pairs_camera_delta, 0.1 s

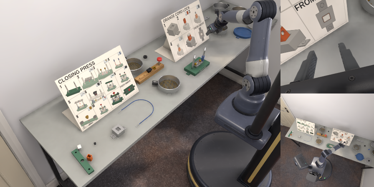R 487 -423 1720, -14 19 97, 89 -42 21, 45. Base. Camera 1060, 0 -71 -71

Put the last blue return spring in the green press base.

position x=+0 y=+0 z=+0 rotation rx=-0.1 ry=-0.1 rz=+0.0 | base forward=+9 left=-37 turn_left=+0.0
